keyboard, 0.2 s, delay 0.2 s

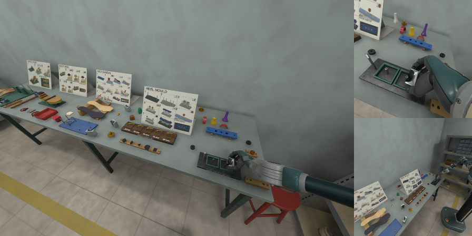R 295 611 326, -41 90 13, 31 0 95, 46, tips 16 17 124, 21 77 125, 4 78 125, -12 71 122, -28 73 109. Base. Camera 679, 0 66 75, 100 0 0

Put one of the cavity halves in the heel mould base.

> x14
